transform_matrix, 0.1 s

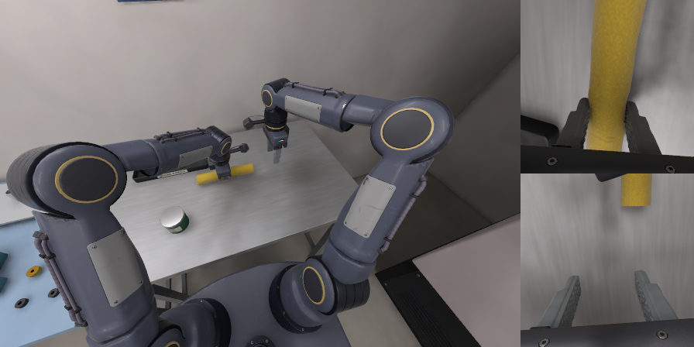R 480 -205 130, -1 0 -100, 100 1 -1, 56. L 525 -15 37, 28 1 -96, -96 -1 -28, 34. Base. Camera 48 -24 578, 61 -19 -77, -29 -96 0
right matrix: -0.008 1.000 -0.006 0.480 1.000 0.008 -0.001 -0.205 -0.001 -0.006 -1.000 0.130; gripper: 0.056
left matrix: 0.008 -0.959 0.285 0.525 -1.000 -0.006 0.009 -0.015 -0.007 -0.285 -0.959 0.037; gripper: 0.034
base: 0.000 0.000 0.000

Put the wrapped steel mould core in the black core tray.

right matrix: -0.008 1.000 0.001 0.480 1.000 0.008 -0.003 -0.205 -0.003 0.001 -1.000 0.131
left matrix: 0.009 -0.957 0.288 0.538 -1.000 -0.007 0.009 -0.001 -0.007 -0.288 -0.957 0.089; gripper: 0.024
